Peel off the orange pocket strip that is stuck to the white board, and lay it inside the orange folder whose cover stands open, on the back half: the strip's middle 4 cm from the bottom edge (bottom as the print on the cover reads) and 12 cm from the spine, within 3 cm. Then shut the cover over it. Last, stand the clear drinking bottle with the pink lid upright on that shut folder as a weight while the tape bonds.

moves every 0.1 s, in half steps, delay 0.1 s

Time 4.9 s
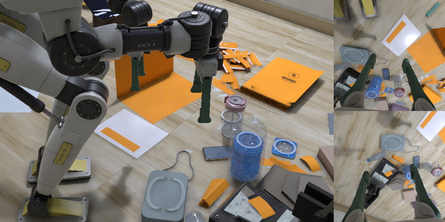C538 R528679488500600500491500600124e454608445 L480715570500600500514500599083e413605606

R499536502e497538498 L500534500e496534495
R500542500500500500500e498542496 L498542499e498540496
R500550500e500544493 L498550499e502542497
R500552500e500544493 L500550500e504542498
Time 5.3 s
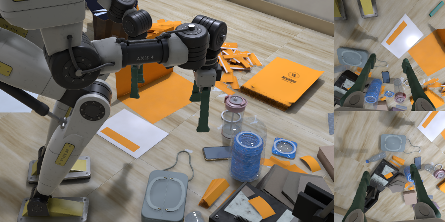C538 R527688488500600500491500600124e453616444 L479724570499600500514500599083e412612605

R498548499e500544493 L500546500e501542498
R498542499500500500500e499544497 L500542500e500542500
R500540500e499544497 L500540500e500542500
R502540501e499544497 L500540500e502540501
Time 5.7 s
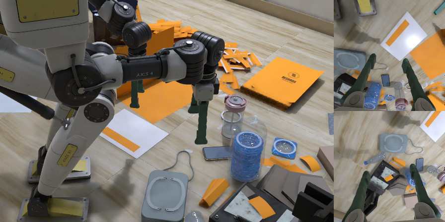C538 R527699488499600500491500600124e453626443 L479734569499600500514500599083e412621604

R500540500e499544497 L500540500e501540503
R500538500e499546497 L502538501e501540503
R502540501e500546496 L500540500e499542502
R502540501e501546498 L500540500e499542502
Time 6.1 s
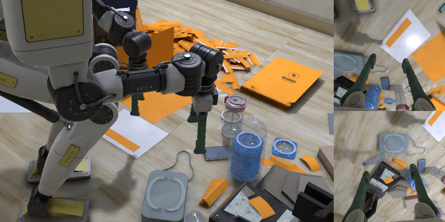C538 R527708488499600500491500600124e453636442 L479743570499600500514500599083e412631604

R500540500e502546497 L500540500e501542503
R500538500e500546496 L500538500e501540503
R501540498e501544494 L500540500e501540503
R501540498e502544497 L500540500e501540503
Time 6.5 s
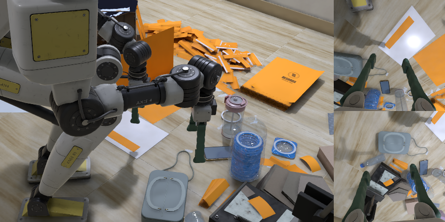C538 R527717488499600500491500600124e453646442 L479752569499600500514500599083e412640605

R500540500e503544495 L502540501e502540501
R500536500e503544495 L502536501e501540503
R500536500e503544495 L501536498e501540503
R502540501e504542493 L500540500e503540502
